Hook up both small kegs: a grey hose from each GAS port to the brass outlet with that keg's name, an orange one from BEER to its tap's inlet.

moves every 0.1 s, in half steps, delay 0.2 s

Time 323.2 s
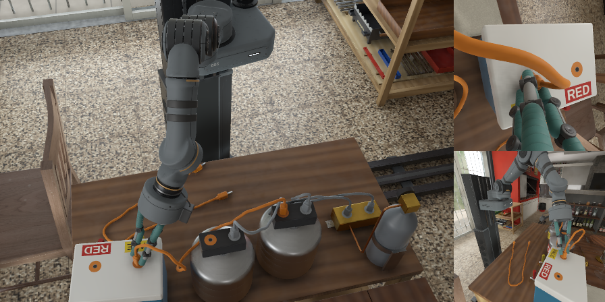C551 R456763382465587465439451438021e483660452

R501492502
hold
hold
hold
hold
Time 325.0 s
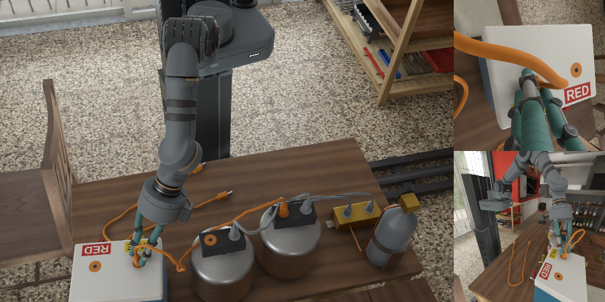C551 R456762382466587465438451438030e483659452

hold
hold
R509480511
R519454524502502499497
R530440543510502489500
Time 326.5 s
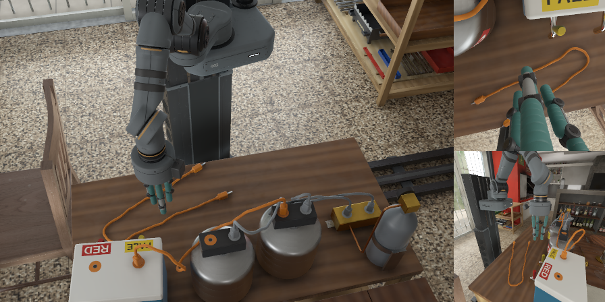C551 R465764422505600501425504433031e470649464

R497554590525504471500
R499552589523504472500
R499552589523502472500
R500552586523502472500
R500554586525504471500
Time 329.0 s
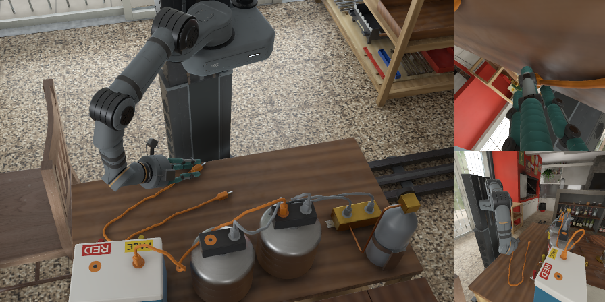C551 R480813486567553551457585468031e435715456

hold
hold
hold
hold
hold
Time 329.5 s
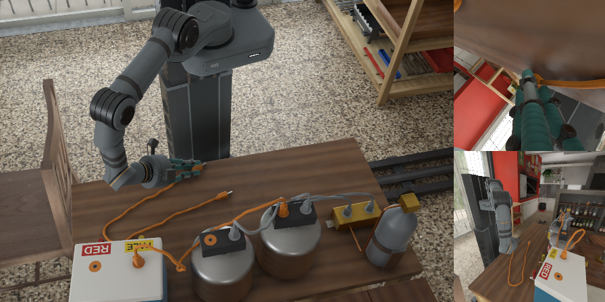C551 R481813486567553551457585468022e435714456

hold
hold
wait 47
R503480498490490506500
R507458496478482510500
R520436491473476513500
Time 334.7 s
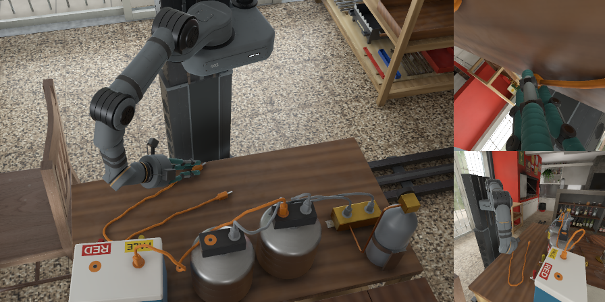C551 R481812486567554551457584467021e435714456

R530420487475476512500
R535414481476476510500
R540414477475476508500
R542414473475476508500
R544416467476478510500
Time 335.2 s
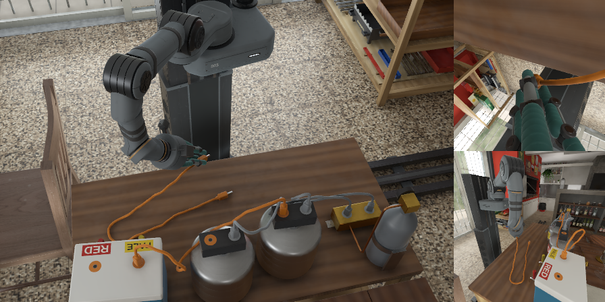C551 R487793482548574547458566438021e450682450

R544418460476478507500
R542422457475476505500
R539424452474476506500
R537424444474478506500e555430577
R534428436474478506500e541446573
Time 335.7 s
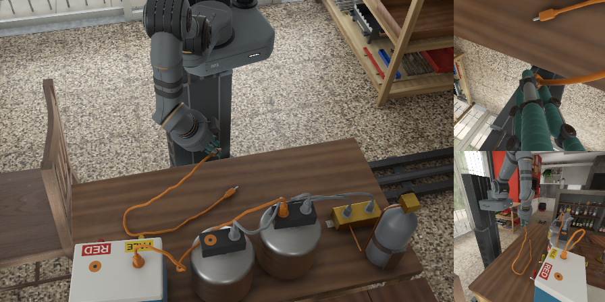C551 R498771472532588535470544416021e474651461

R528432430474478506500
R524436423473478505500
R519442417471478506500
R511448412471480506500
R504452407470480504500
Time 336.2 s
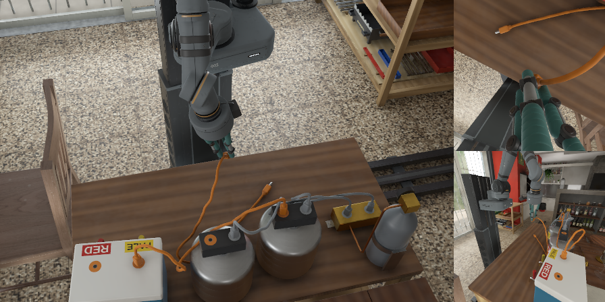C551 R506752454521596516487519403021e485637479

R498458402468480505500
R490466399468480505500
R483472401468480505500
R478478399467480503500
R472484398464482502500
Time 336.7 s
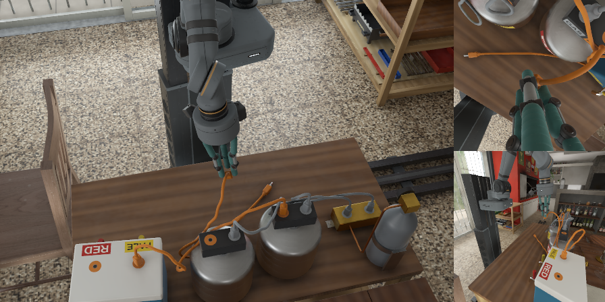C551 R506741428516598492506491401021e488635483

R467492401464482502500
R465504405464482502500
R465516414466484501500
R474524436466486501500
R484528461468486500500
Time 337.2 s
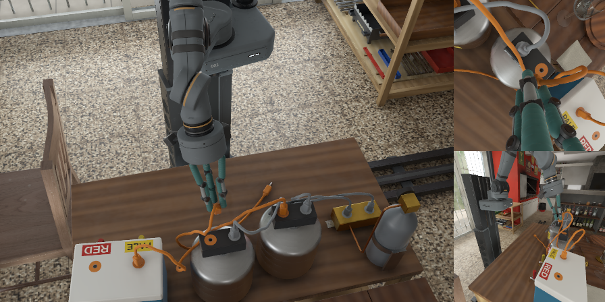C551 R498740402517593466524463410021e483639477

R489522485476490503500
hold
R499502503
hold
hold
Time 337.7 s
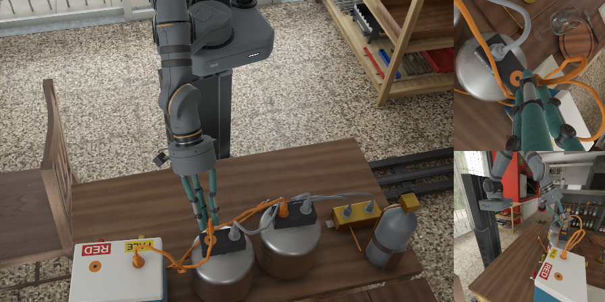C551 R495744394520585450532447422021e475643475

hold
hold
hold
R501500502
hold
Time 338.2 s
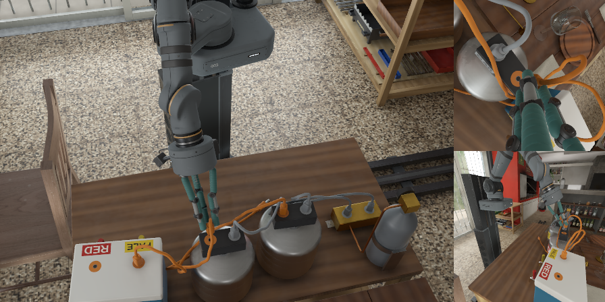C551 R495745395520585451532447421021e475643475

hold
hold
hold
hold
hold
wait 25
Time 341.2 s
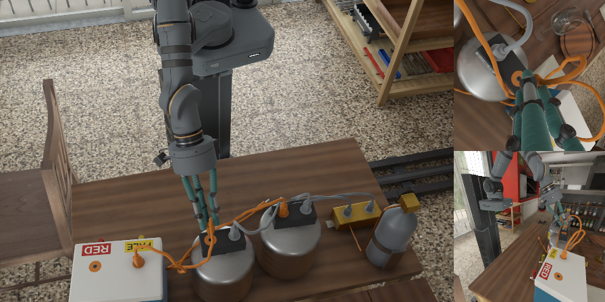C551 R495745395520585451532447421021e475643475

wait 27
R499512498
R498524497
R498522497
R499516498
R501514502
R503514501
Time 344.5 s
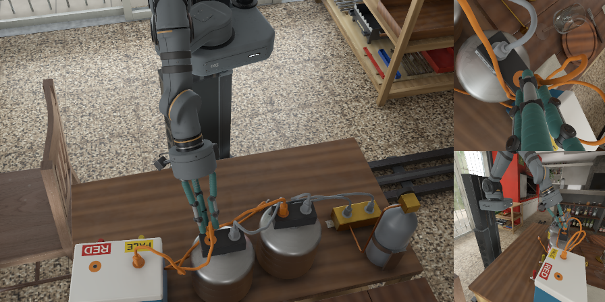C551 R495749394520585451532447421021e474646474

R499512498
R500512500
R500510500
hold
hold
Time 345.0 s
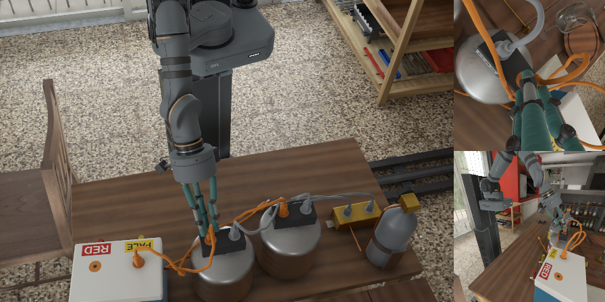C551 R495752394520585450532447422021e473648473

hold
hold
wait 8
R499510498
R499514498
R500520496
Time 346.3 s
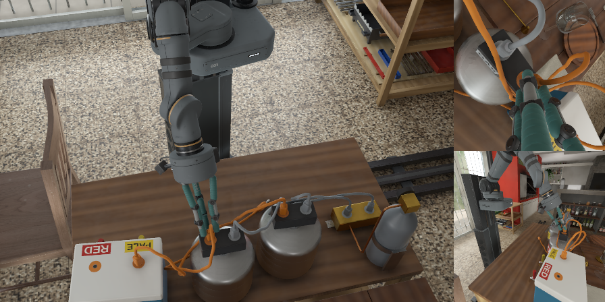C551 R495752394520584450532446422021e473649473

R500522496
R500520496
hold
hold
hold
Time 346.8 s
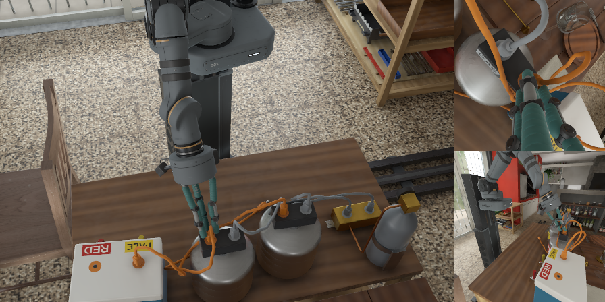C551 R495754394520584450531446422021e473651473

hold
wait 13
R500518496500500500500
R501518497499500498500
R501524495
R501530495
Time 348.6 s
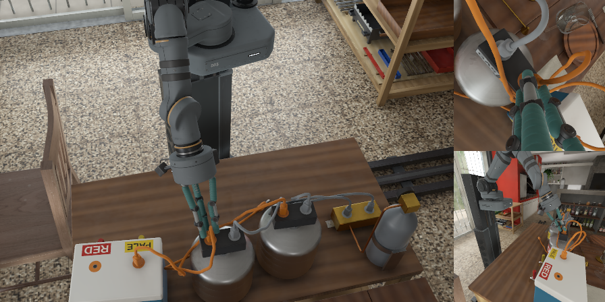C551 R495754394521583449531445423021e472651473

R501532495
hold
R501530495
R501528495
R501518497504502502500
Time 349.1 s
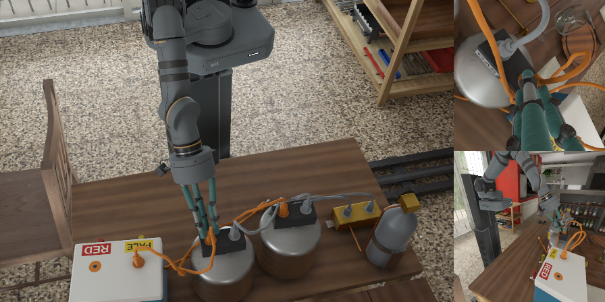C551 R495754394521582447531443424021e471654475

R500510500503502501500
R499502503502500499500
R498498504
R498496504500500500500
hold
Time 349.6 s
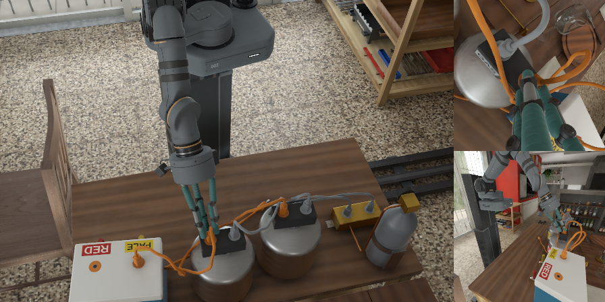C551 R495754394521582447530443424021e471653476

hold
hold
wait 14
R498498501497500499500
R498502501495500499500
R499508498
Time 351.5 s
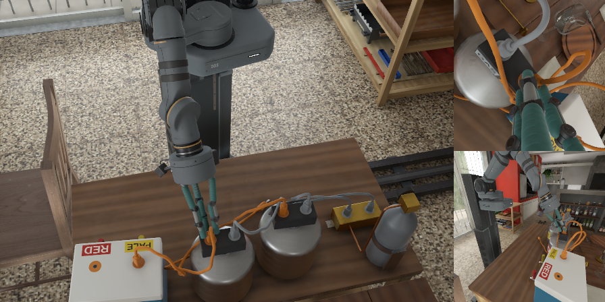C551 R495754394521582447530443424021e471653476

R500514496500502500500
R503520494503514501500
R505524492504522500500
R503526494505506501500
R500526493505482501500e481530499
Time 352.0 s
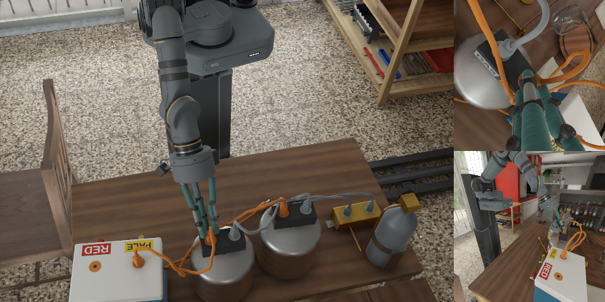C551 R495755394520580444527441424021e471655477

R498526492504470500500e465550504
R499526494503472501500e473540502
R501526495502494503500e499512491
R504526495503520505500e529486486
R504526495505532504500
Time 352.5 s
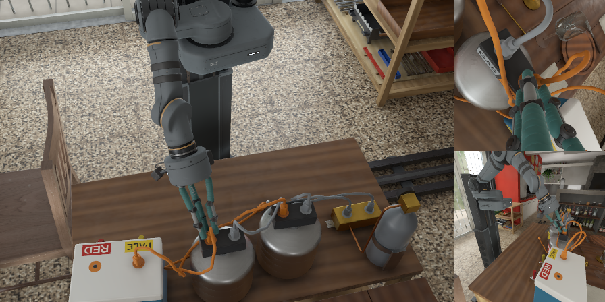C551 R495755394528580447535440428021e466661479

R504526495506528499500
R503526494506504499500
R499524494504484500500
R498514497503482501500
R497504499
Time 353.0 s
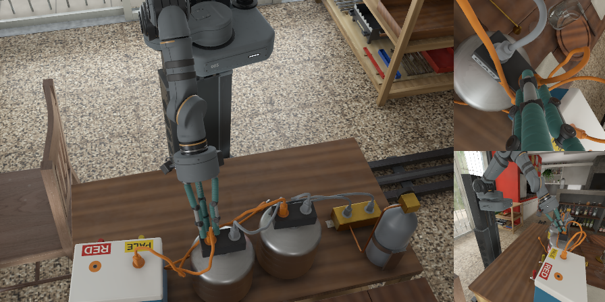C551 R495755394517580443524440423021e472656478

R498498501501500502500
R499494503500500500500
R499492503
hold
hold
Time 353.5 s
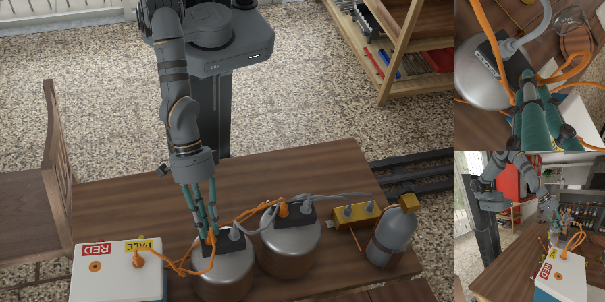C551 R495755394522580445529440425021e469658480

hold
hold
hold
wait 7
R498496501499500498513
R500498500
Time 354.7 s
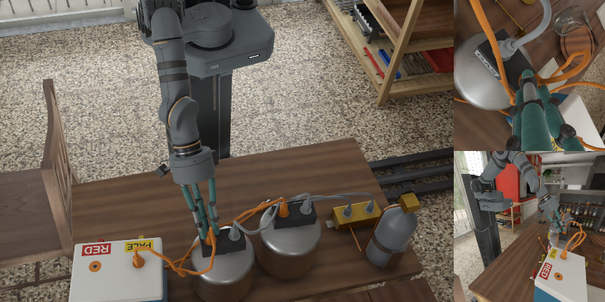C551 R495755394522581445530441425021e469657480

hold
R501508502
hold
hold
hold
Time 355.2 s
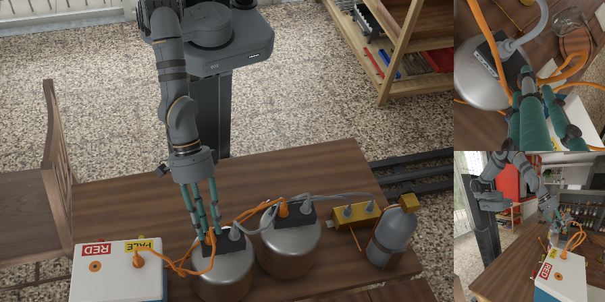C551 R495755394523580444529440425034e468658480

hold
hold
hold
hold
hold
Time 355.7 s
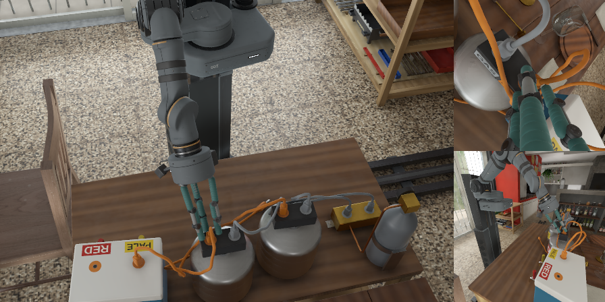C551 R495755394523580445529440425034e468658480

R502500499
hold
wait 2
R493478516500500500497
R487454533503502501500
R488446542512510497497
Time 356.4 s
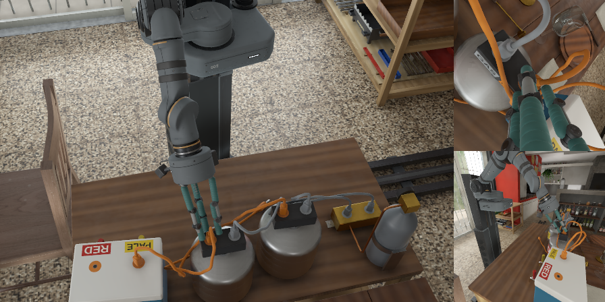C551 R495755394523580445529440425034e469658480

R496458544524518493500
R514488543530522492500e527450495
R528514544533524492500
R533530544533524492500
R536542537530524492500
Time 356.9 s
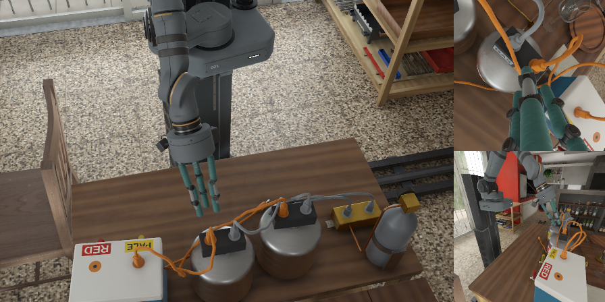C551 R495745406520587456516452414031e470643484

R536550530530524492500
R533550529530522492500
R532550530530522492500
R529550534530524492500
R529550534529524490500
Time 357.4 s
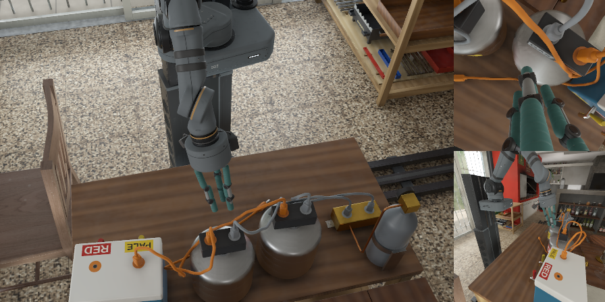C551 R504757415520595477493478403031e480645475

R529548534529522490500
R526548536527522491500
R527548538527522491500
R525546539529522490500
R524546537529522490500
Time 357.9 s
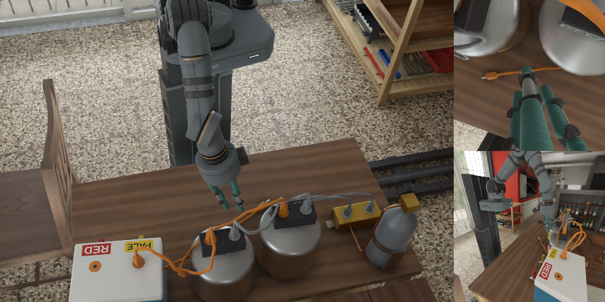C551 R512770425525597499470506405031e485653464

R524548537530522492500
R522548538530522492500
R521548536527522491500
R521550536527524491500
R520552534529524490500
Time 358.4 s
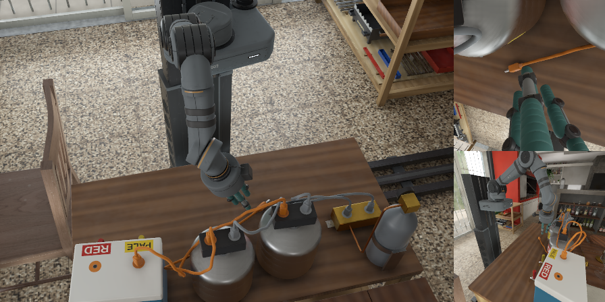C551 R518783435535592519453535419031e486665454

R520552530529524490500
R518548522527522491500
R515542517525520492500
R508526509516514495500
R502508503
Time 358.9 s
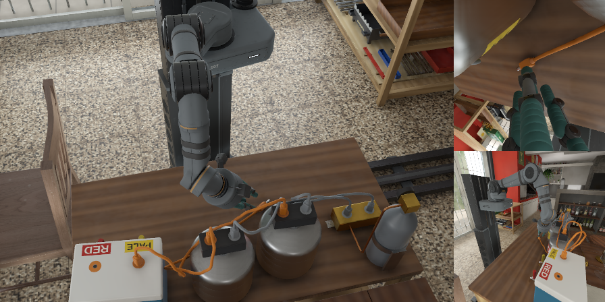C551 R524797443548581534442558443031e485682445

hold
hold
R517520513499500498507
R533538525
R536546525
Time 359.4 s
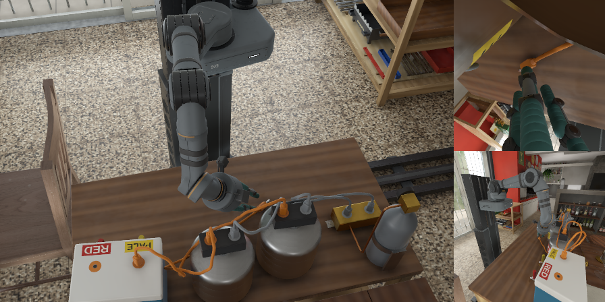C551 R525799444550579535440561448031e484687444

R527546519
R520538514
R514526508
R508514505
hold
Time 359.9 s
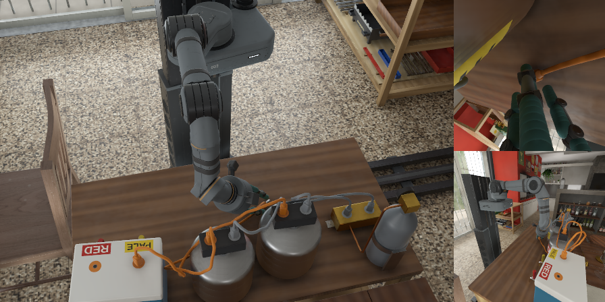C551 R532810450551579536441562448038e491696443

hold
hold
hold
R500500500500502500490
hold
hold
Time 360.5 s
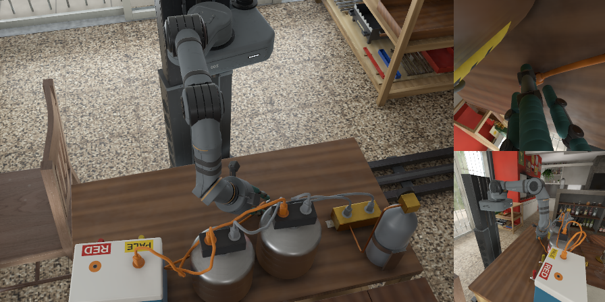C551 R533812450551579535441561448038e492697443

hold
hold
hold
R500502500
hold
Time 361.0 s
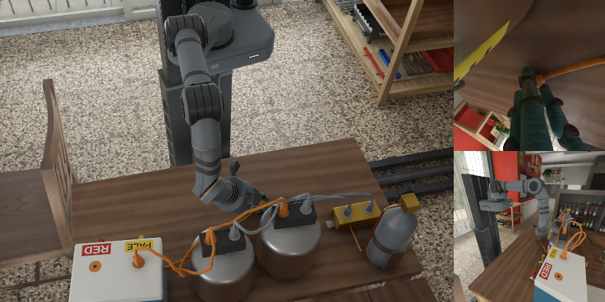C551 R533812450551579535440561449028e491697443

R502502499500500500472
hold
R501500502
hold
hold
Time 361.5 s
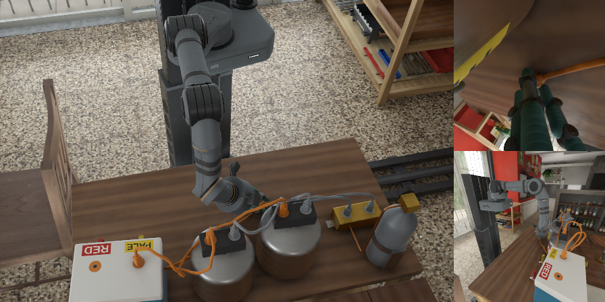C551 R533812450551579535440561449025e492698443

hold
hold
hold
hold
hold
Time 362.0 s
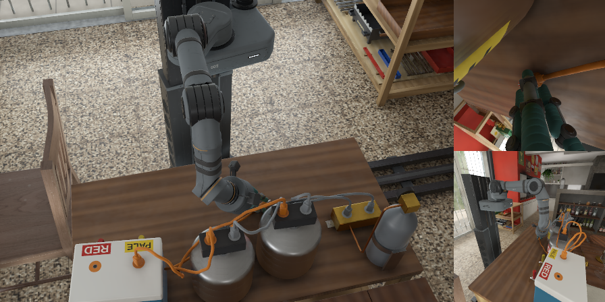C551 R533812450551579535440561449021e492697443

hold
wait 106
R500498500498500501500
R493482500497500511500
R480462502495500524500
R461444504495498531500
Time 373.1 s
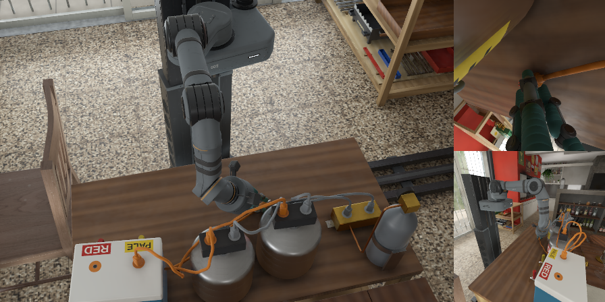C551 R533812450551579535440561448021e492697443

R443434506493496532500
R425432502490496531500
R415434497489496529500
R410438488488496528500
R409442484487496529500
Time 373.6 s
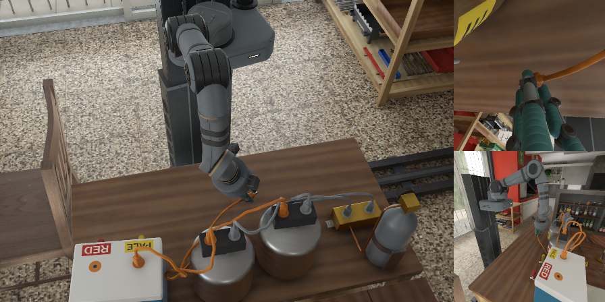C551 R521797451529591529428541444021e494674449

R408444478485494530500
R408446470485494530500
R408446461484496528500
R409448456483496526500
R410450453481496527500
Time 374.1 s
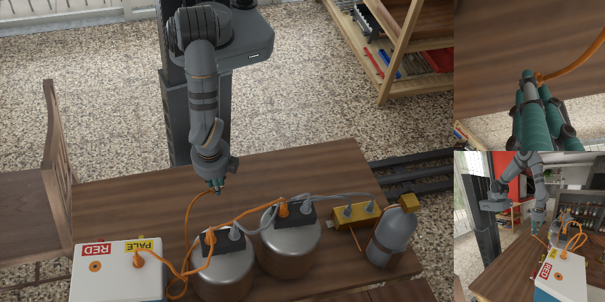C551 R497781446505599516424514437021e488655459

R411452448481496527500
R416452440481496527500
R418452435478498527500
R420454431477498525500
R421456428477498525500e480498509
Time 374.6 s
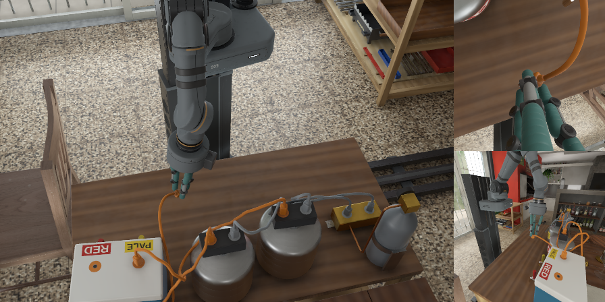C551 R474768433483599499426487434021e483647467

R422458423477498525500
R425460419477496525500
R430462416475496524500
R433464414475498524500
R436468410475498524500
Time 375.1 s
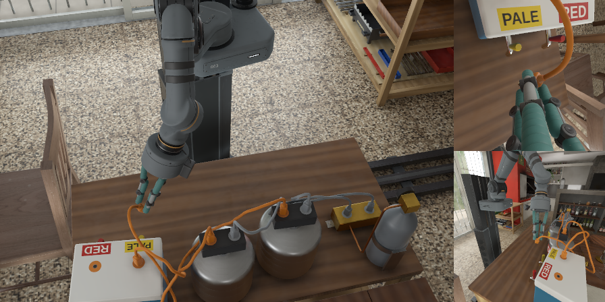C551 R453757413463591480434459437021e478647468

R435474406474498522500
R441484407474498522500
R448496415474500522500
R463512436474500522500
R479522457475498521500
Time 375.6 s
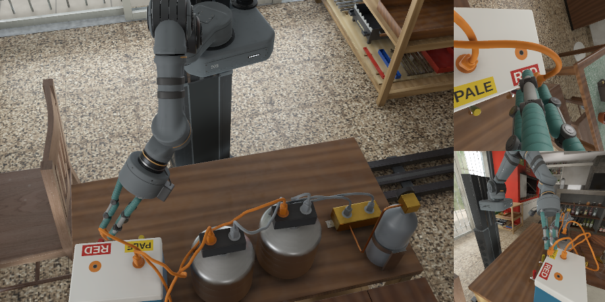C551 R437750390447575461445435448021e475654462

R491516477484498512500
R498504492493498504500
hold
hold
hold
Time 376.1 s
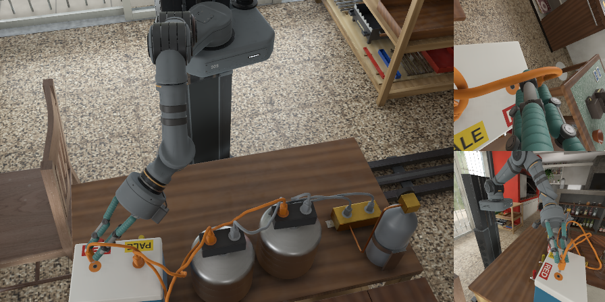C551 R431753380438560450456420459021e475664456

hold
hold
hold
hold
hold
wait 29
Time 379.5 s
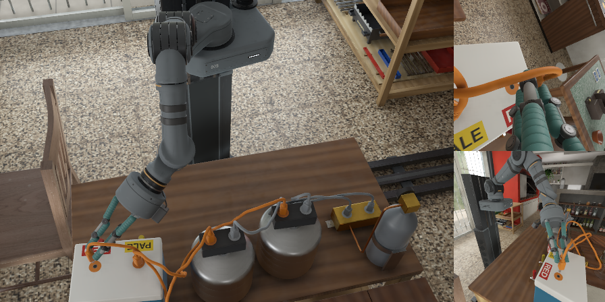C551 R431753380438560450456420459021e475664456

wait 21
R498514501500500496500
R497526502499500494500
R497526499
R499520498
R500514500
R501512502
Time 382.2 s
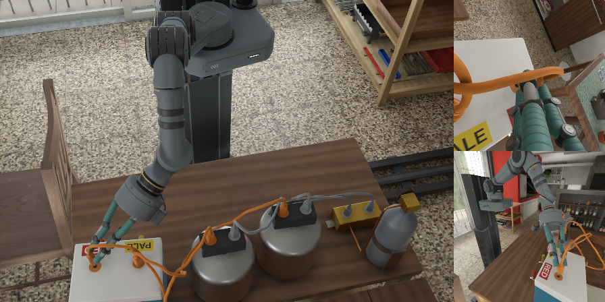C551 R431758380440562449454421459021e474667455

R498514501
R500514500
R500510500
R499510498501500497500
hold
